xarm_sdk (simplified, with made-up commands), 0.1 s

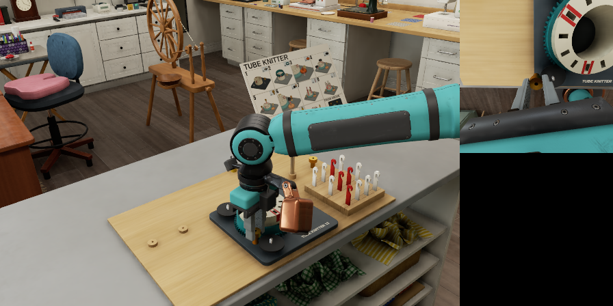R 485 350 85, 0 1 -100, 17 -98 -1, 23. Camera -82 840 674, 71 -54 -46, -62 -78 -5
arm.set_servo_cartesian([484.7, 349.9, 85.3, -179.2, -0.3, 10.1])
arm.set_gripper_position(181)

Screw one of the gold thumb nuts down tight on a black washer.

arm.set_servo_cartesian([473.8, 315.7, 88.7, -179.7, -0.1, 23.6])
arm.set_gripper_position(136)
